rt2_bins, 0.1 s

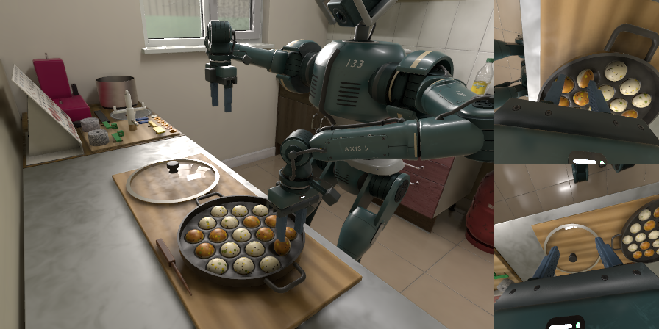R 375 -218 264, 0 0 -100, 0 100 0, 68. L 439 194 74, 0 0 -100, 100 -2 0, 43. Base. Camera 828 568 508, -52 -73 -45, -82 57 2

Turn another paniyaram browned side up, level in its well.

0 128 128 128 128 128 128 96 144 134 130 128 120 128 155 128 128 128
